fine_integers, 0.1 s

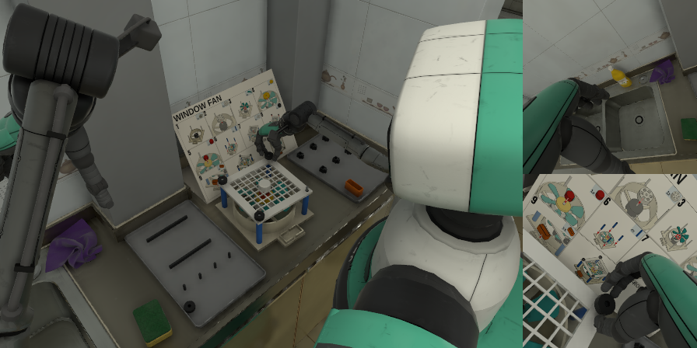R 500 -486 910, 0 -1 -100, 97 -22 1, 31, tips 14 24 125, 24 69 125, 6 69 125, -10 41 62, -21 40 56. L 424 173 1387, 0 0 -100, -100 0 0, 96, tips 15 12 123, 21 -106 124, 4 -106 125, -13 -107 122, -28 -104 102. Base. Camera 59 356 1719, 35 -64 -69, -87 -49 1
49960,-48589,91018,24473,19520,-90,3056,1444,2357,12463,2382,6897,12536,615,6927,12545,-973,4051,6202,-2149,3966,5566,42382,17252,138691,22203,-22194,18,9600,1508,1203,12307,2108,-10569,12422,399,-10623,12529,-1252,-10688,12155,-2813,-10439,10221,0,0,0

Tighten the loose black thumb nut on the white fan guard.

50005,-48600,91014,19069,24905,55,2343,1490,2853,12463,2382,6497,12536,615,6527,12545,-978,4005,6643,-2071,3915,5963,42377,17240,138697,22209,-22199,12,9600,1508,1203,12308,2108,-10569,12422,399,-10623,12529,-1252,-10688,12155,-2813,-10439,10221,-4,3,2
